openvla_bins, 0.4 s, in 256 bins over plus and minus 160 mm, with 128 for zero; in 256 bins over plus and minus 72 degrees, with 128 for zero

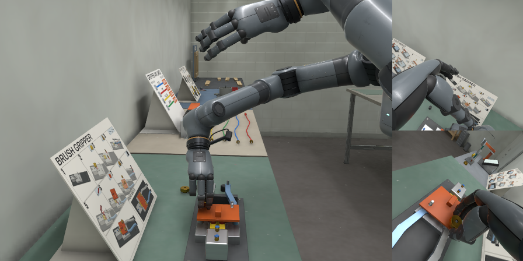R 23 187 1039, -1 97 25, 2 25 -97, 31, tips 17 23 123, 26 70 125, 6 70 124, -13 40 67. L 62 -194 828, -48 37 79, 80 -18 57, 96, tips 17 13 122, 29 -106 123, 6 -107 125, -18 -107 121. Base. Camera 505, 0 -97 -23

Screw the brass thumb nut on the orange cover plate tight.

128 128 127 127 82 117 55 128 130 128 127 123 128 128 123 128 128 128 128 128 128 128 128 128 128 255 128 128 128 128 128 128 128 128 128 128 128 128 128 128 128
